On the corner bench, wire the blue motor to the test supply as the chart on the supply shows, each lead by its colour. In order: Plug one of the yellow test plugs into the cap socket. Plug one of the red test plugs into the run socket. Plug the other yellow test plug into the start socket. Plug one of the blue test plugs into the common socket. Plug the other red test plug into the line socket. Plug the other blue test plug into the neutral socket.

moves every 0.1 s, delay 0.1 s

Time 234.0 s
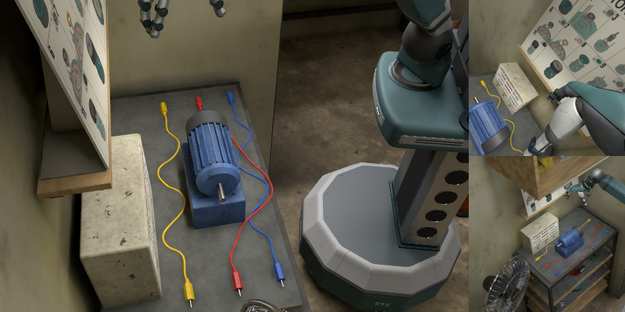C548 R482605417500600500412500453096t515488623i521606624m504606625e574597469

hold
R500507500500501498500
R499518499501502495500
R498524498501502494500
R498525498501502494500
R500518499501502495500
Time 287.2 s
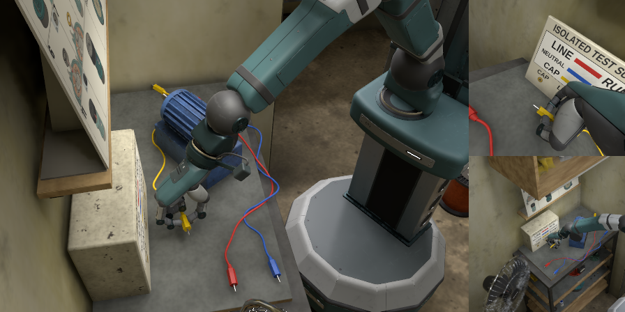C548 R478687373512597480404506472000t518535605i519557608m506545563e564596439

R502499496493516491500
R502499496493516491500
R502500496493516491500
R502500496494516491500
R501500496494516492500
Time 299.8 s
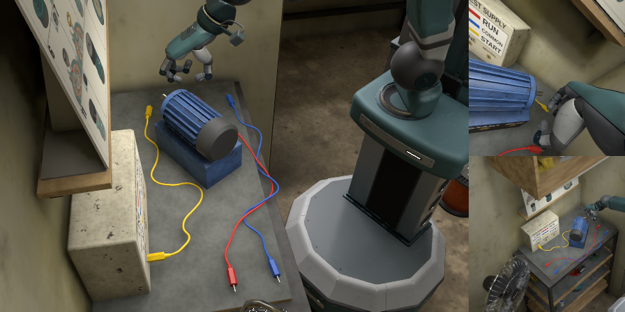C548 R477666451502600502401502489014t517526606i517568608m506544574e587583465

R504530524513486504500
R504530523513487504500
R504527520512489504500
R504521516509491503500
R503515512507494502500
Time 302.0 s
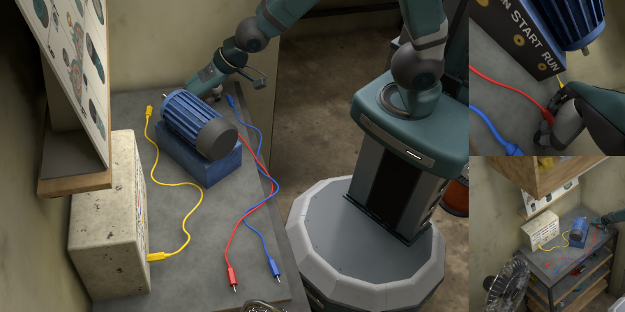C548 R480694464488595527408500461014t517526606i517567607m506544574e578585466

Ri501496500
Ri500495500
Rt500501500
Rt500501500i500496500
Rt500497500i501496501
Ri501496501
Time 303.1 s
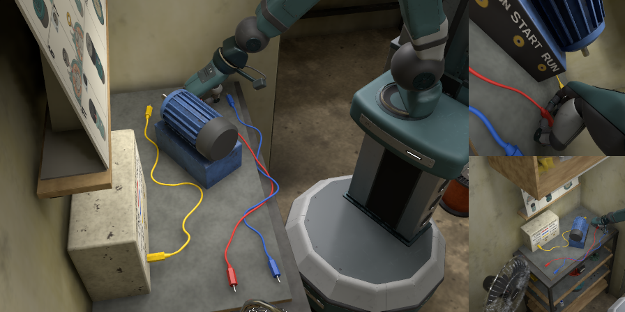C548 R480694464488595527408500461007t518529606i518559607m506544574e578585466

hold
Ri501495500
Rt500502500i500499500
Rt500504499i500498499m500500497
R501503501
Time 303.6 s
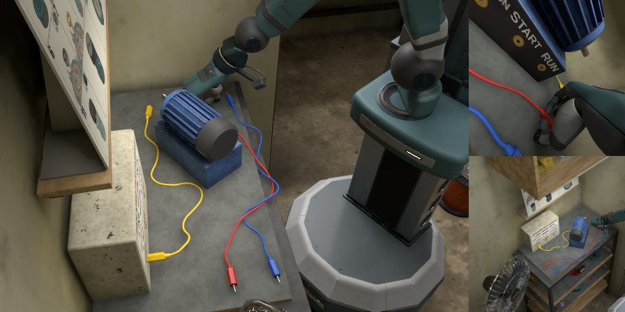C548 R480694464488595527408500461006t518528606i519556608m506544574e578585466

Rt500503499i500497499m500500497
Rm500500497
Rm500500497
Rm500500497
hold
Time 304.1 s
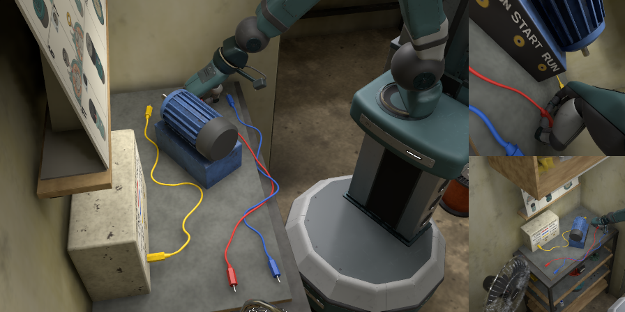C548 R480694464488595527408500461004t518531606i519556607m507544568e578585466

Rt500504498i501494497m500500497
R500500501t501513494i503486492m500500498
R500496501t503522487i505479485
R500491501t503524484i506476481m500501498
R500486500t503522487i506476483
R501483499501498500500t502518489i505479486m500500497
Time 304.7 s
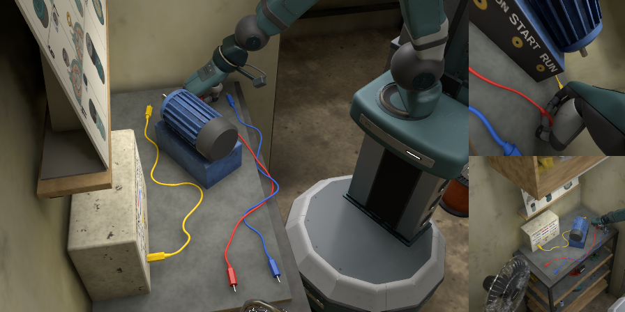C548 R480692464489595528408500461002t518533606i519556608m507544565e580585466

R502481498503496499500t501514492i504482489m500500497
R505481497506491498500t500511493i503485490
R506482496509488497500m500501499
R507483494510485496500
R508484493510484496500
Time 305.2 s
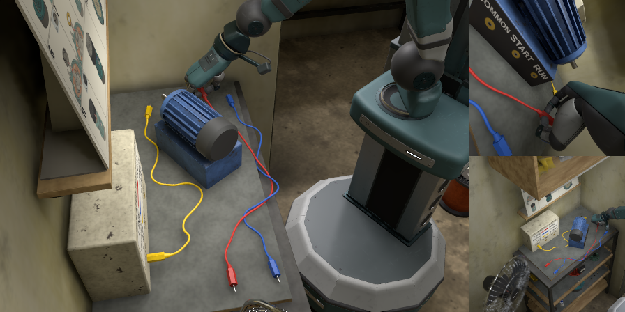C548 R482682463487593535414507449002t518533607i519555609m507545562e587583465

R508486492510484496500
R508488491510484497500
R508490490509484497500
R508491489509484497500
R508492490509484496500
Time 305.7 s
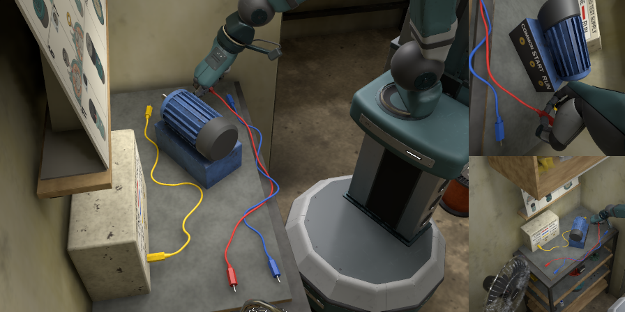C548 R486676459481587546431522431002t518533607i519555609m507545562e591582465

R508492490509483496500
R508493489509483497500
R508493489508483497500
R509495489508483497500
R509496489508483497500
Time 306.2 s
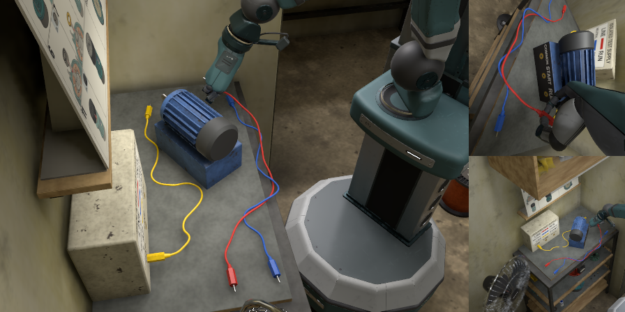C548 R489672454471580552456537418002t518533607i519555609m507545562e594582464

R509498489508483497500
R508501489508483497500
R508504490507483498500
R508506490507483498500
R508508491507483497500
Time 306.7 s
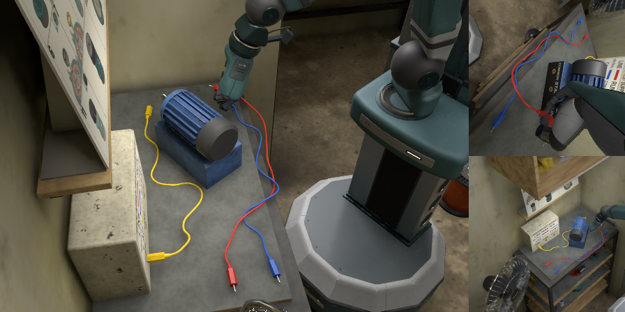C548 R494672448457574552488552415002t518533607i519555609m507545562e596581464

R507510491507482497500
R507510491507482497500
R508510492507482498500
R507511492506482498500
R507512492506482497500
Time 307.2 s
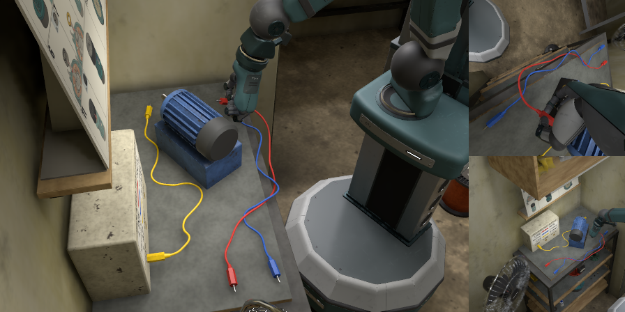C548 R497676444446570546514561422002t518533607i519555609m507545562e594581463

R507512492506482497500
R507512492506482497500
R506511492505483498500
R506510493505485498500
R505508495504488498500
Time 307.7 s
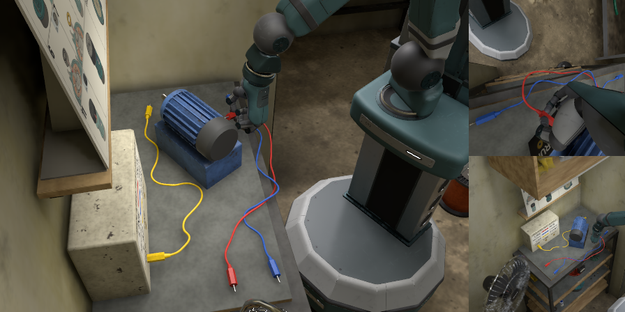C548 R500682439435568533541569440002t518533607i519555609m507545562e592582462

R503505496503491498500
hold
hold
R500500500
hold
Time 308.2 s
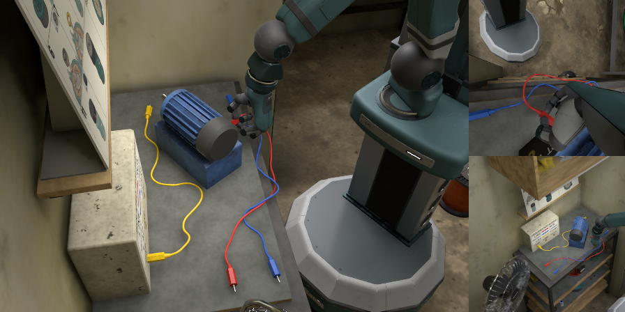C548 R501684438433569529549570447002t518533607i519555609m507545562e591582461

hold
R497500503501502498500
R493501507502504495500
R487503511503507491500
R483503514503508488500
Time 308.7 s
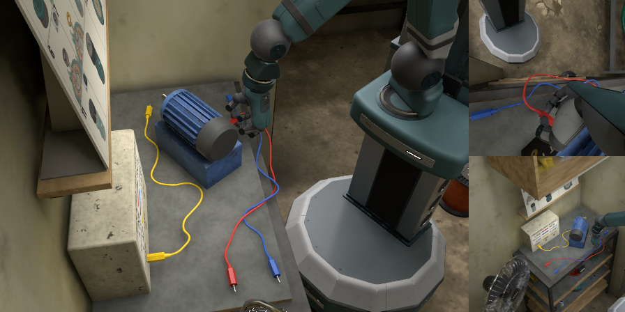C548 R499685440438571532550568446002t518533607i519555609m507545562e586583460

R482503516504509487500
R483503516503509487500
R485503513503507490500
R487503509502505493500
R487502505
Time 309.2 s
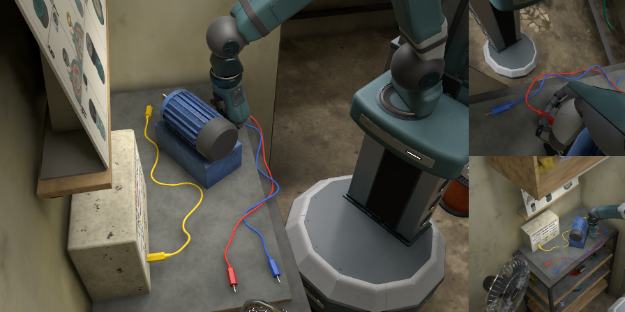C548 R491687448459580544556560442002t518533607i519555609m507545562e570589458

R487502501
R492502500
hold
hold
hold
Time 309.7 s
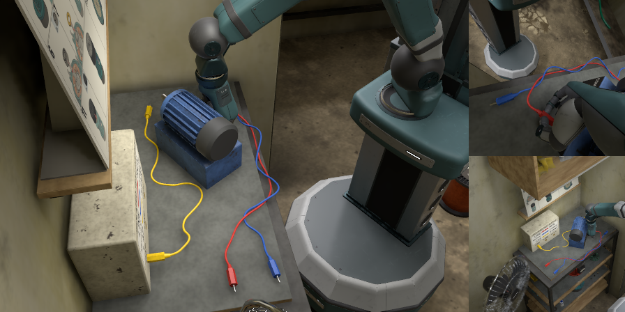C548 R487688448461581545556559442002t518533607i519555609m507545562e567590457

hold
hold
R499499498
R497499496
R496500495
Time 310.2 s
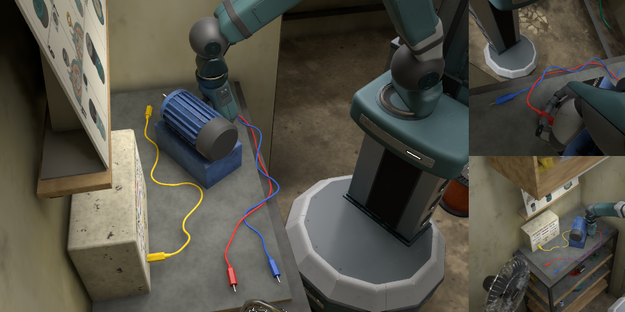C548 R487687448461581545556559442002t518533607i519555609m507545562e567590457

R496500495500499501500
R498499497499498503500
R500499499499497505500t500511494i503485489m500500501
R500499499498494508500t500513492i503482486
R501499498498492511500t501516490i504480484
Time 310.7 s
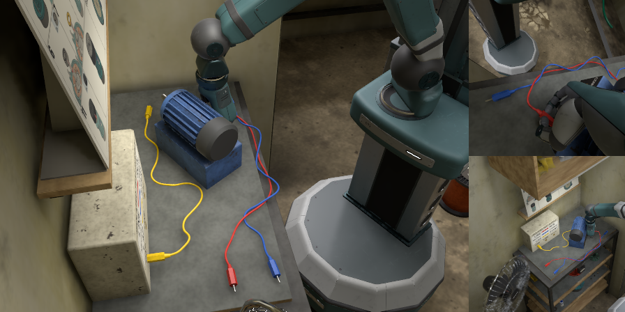C548 R486687447456579542555561443002t518533607i519555609m507545562e568590457

R501497498498491513500t501519488i505478482
R500497497498491513500t501522485i505477479
R500498497499492510500t502524483i506475477
R500498497499494507500t502526482i506474476
R500498497500497504500t502526481
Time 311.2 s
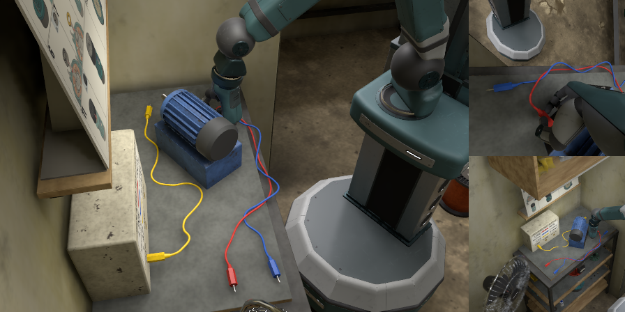C548 R485687446435569532550570449002t519533608i519555609m507545563e577586459

hold
hold
hold
hold
hold
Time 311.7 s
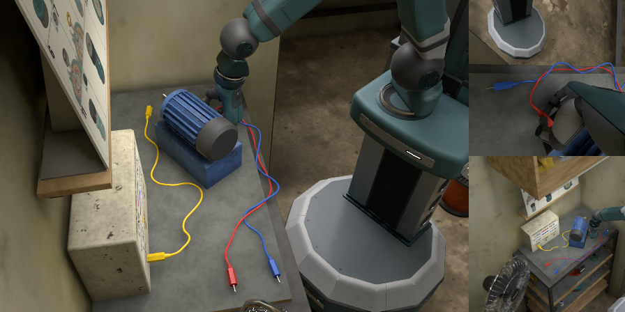C548 R485687446434568531549571449002t519533608i519555609m507545563e578585459

hold
R499497498500500501500
R499497497
R498497496
R497497495500499501500
R496497494
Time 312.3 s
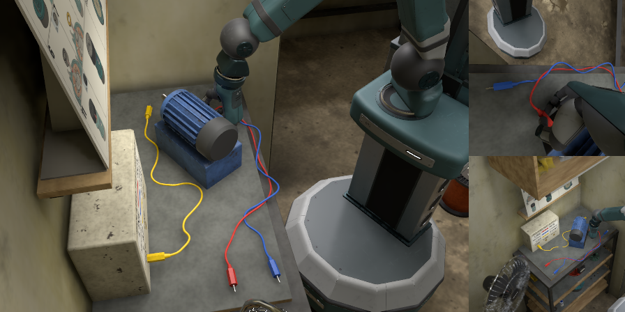C548 R485687445434568531549571449002t518533608i519555609m507545563e578586459

R496497494
R494497493
R493497493
R494497494
hold
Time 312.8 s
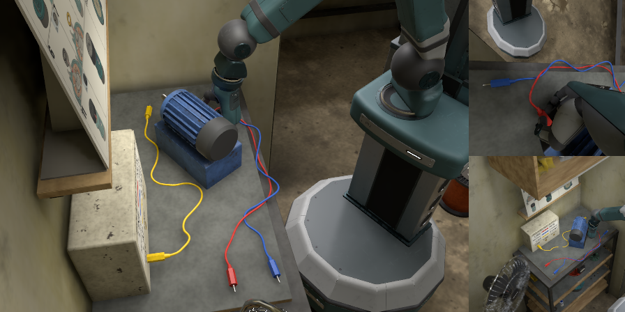C548 R484687444434568531549571449002t521533608i519555609m507545563e577586459

Rt500527479i506475478
hold
hold
R499498499500501501500
R500498501
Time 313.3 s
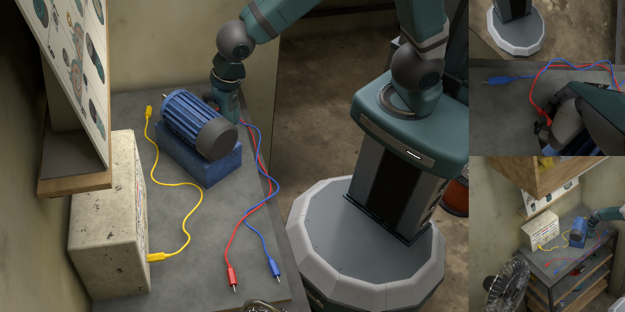C548 R483687443434568530549571449002t521533608i519555609m507545563e576586459

R501499502
R502499503
hold
hold
R502500501
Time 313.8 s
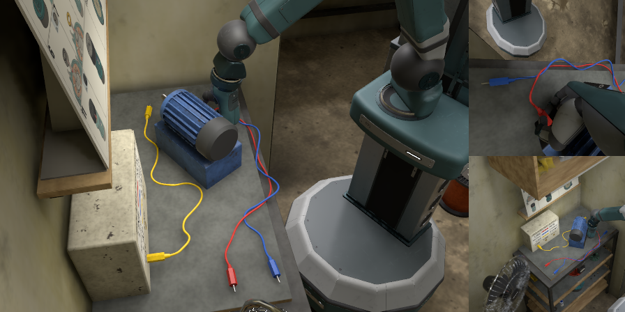C548 R483687444433568531549571449002t520533608i518556609m507545563e577586459

hold
hold
Rt501519488i504481486
Rt500505498i501495498
Rt500498500i500501500
Rt500496500i499504500
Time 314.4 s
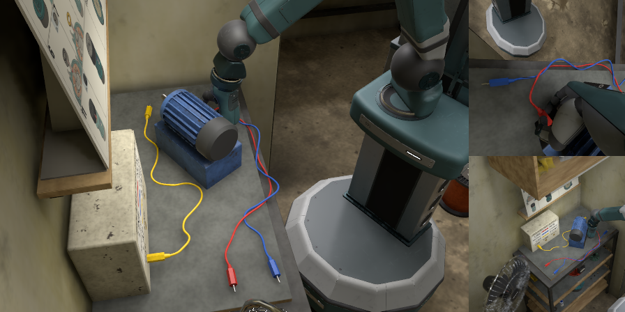C548 R484686444433568531548571449003t520533608i519556610m507545563e577586459

Rt500494499i499508499m500500501
Rt499490500i499512498m500499505
R500500500t498496499i499508499m500498507
Rt498500499i500503499m500498508
Rt499503499m500500506
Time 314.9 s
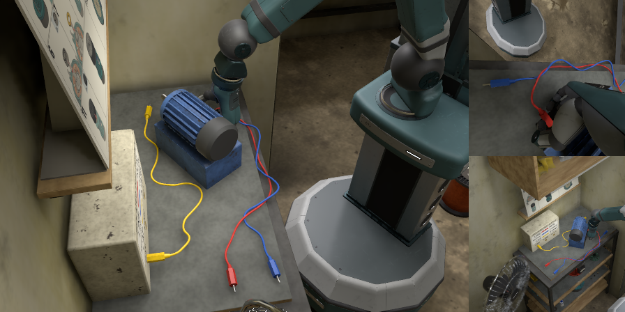C548 R484686444433568531548571449016t518524607i517567608m507544568e577586459

Ri500499500m500500504
hold
Rm500500502
hold
R502498500i500501500
R509492501t499499500
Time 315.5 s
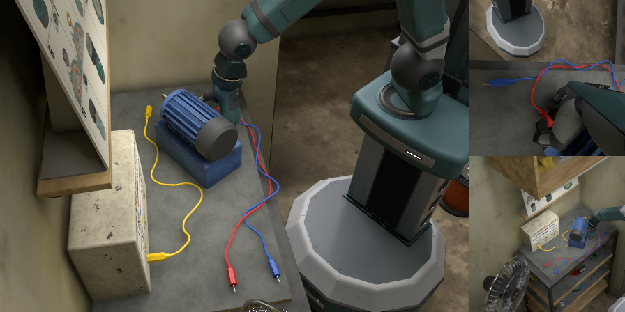C548 R484686444433568531548571449013t518527607i517567608m507543574e577586459

R516485503500501500500
R516481505499504501500
R511481507497509501500
R505485508496514501500
R501488507495518501500
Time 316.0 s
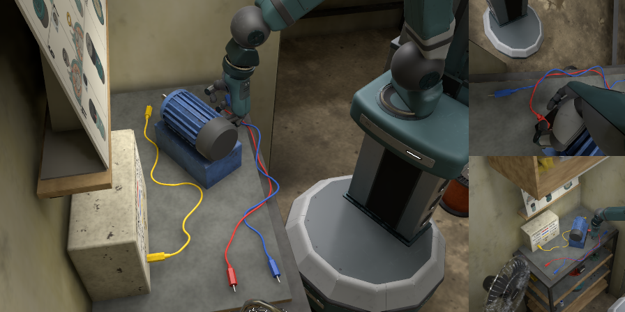C548 R490679446434568533544570445014t517526607i517568608m507543574e586583461

R499490507494519502500
R499491507494519502500
R499490507494519502500
R498490506494519502500
R498491507494518503500
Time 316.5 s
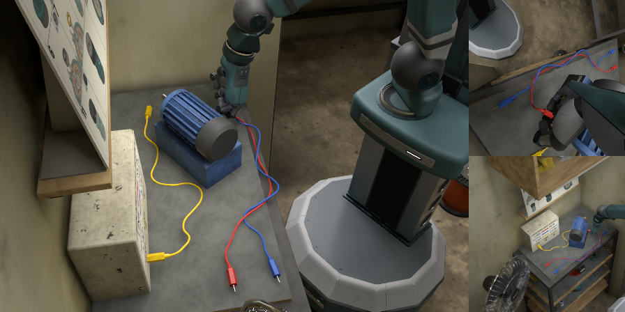C548 R490674450446570547521565427014t517526607i517568608m507543574e589582463

R498491507493518503500
R499491507493519502500
R498491507493519502500
R498491507493518502500
R498491507493518502500
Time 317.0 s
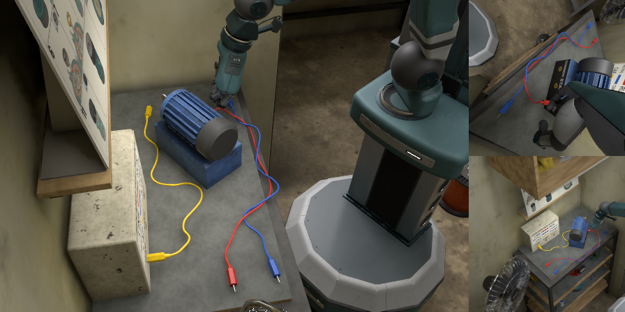C548 R490669454460574554491555417014t517526607i517568608m507543574e592582464

R497492506493518502500
R497493506492518502500
R497493507492518502500
R496493507492518502500
R495494506492518502500
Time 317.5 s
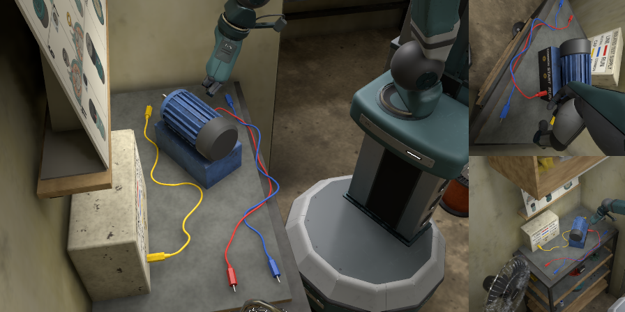C548 R489665457477581554459542419014t517526607i517568608m507543574e594582465

R494494506492517502500
R494495505492517503500
R493496504491518503500
R491498503491518502500
R489500503491517502500
